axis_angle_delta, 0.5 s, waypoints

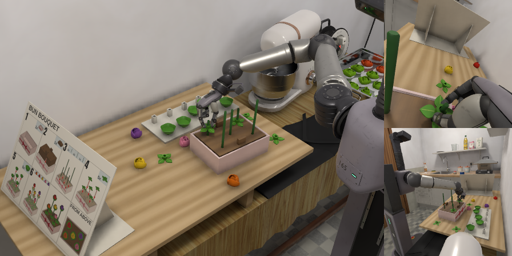R 296 -475 233, 8 35 -93, 97 -24 0, 6, tips 13 25 104, 13 50 105, 6 37 54, -8 35 48. Base. Camera 908 656 1167, -35 -72 -59, -90 43 2

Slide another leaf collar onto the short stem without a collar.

position: -0.1 0.0 -2.7; rotation: -0.68 0.35 -0.65 0.1; gripper: 0.0; thumb: 0.0 0.8 -0.2; index: 0.1 -0.7 -0.2; middle: 0.0 0.0 0.0; ring: 0.0 0.0 0.0
base: 0.0 0.0 0.0
